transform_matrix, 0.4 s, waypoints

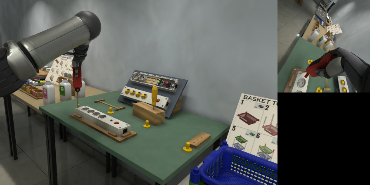R 564 65 236, 0 6 -100, 65 76 5, 37, tips 11 18 105, 17 69 106, 3 66 106, -11 67 102. Base. Camera -215 -688 433, 87 43 -26, 45 -89 5
matrix: -0.758 0.652 -0.001 0.564 0.651 0.757 0.060 0.065 0.040 0.045 -0.998 0.236; gripper: 0.037; thumb: 0.011 0.018 0.105; index: 0.017 0.069 0.106; middle: 0.003 0.066 0.106; ring: -0.011 0.067 0.102
base: 0.000 0.000 0.000

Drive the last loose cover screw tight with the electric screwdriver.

matrix: -0.758 0.653 -0.010 0.563 0.651 0.757 0.059 0.065 0.046 0.038 -0.998 0.228; gripper: 0.021; thumb: 0.017 0.065 0.079; index: 0.017 0.048 0.103; middle: 0.004 0.040 0.095; ring: -0.011 0.059 0.101
